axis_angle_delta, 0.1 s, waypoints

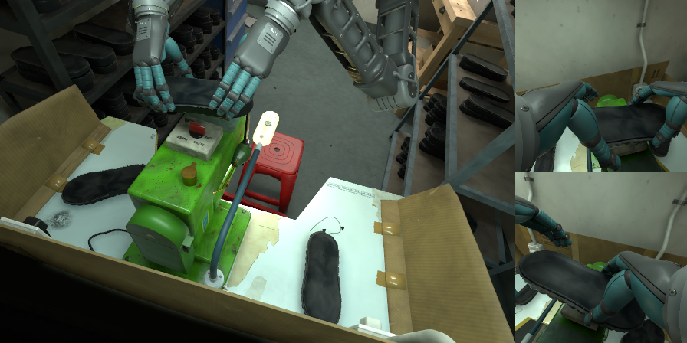R 512 -159 422, 3 43 -90, 100 -6 0, 86, tips 16 -3 125, 21 96 126, 4 98 126, -13 99 122. L 515 -55 468, 1 -46 -89, -100 -3 1, 96, tips 15 21 118, 21 -114 119, 4 -116 120, -13 -116 117. Camera 942 70 796, -60 -5 -80, -24 96 12

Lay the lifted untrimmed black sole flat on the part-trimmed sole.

right position: 0.4 -1.9 0.2; rotation: 0.00 0.13 -0.99 3.5; gripper: 7.0; thumb: -0.1 4.1 -0.2; index: -0.1 -2.0 0.2; middle: 0.1 -1.4 0.0; ring: 0.1 -0.9 0.1
left position: 0.2 1.9 0.9; rotation: -0.01 0.04 -1.00 1.0; thumb: 0.0 0.0 0.0; index: 0.0 -0.1 -0.1; middle: 0.0 0.0 0.0; ring: 0.0 0.0 0.0
